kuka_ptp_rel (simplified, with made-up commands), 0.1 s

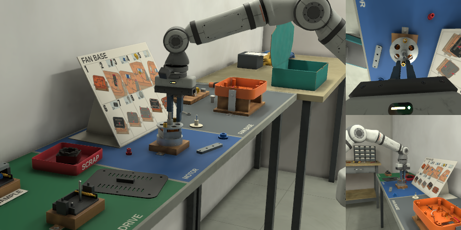R joints -39 43 67 0 70 104, 571 417 88, 0 0 -100, 90 43 0, 14. Torso joints 362. Camera -414 1533 498, 64 -72 -26, -74 -67 2

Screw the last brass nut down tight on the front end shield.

GRIP(24.5)
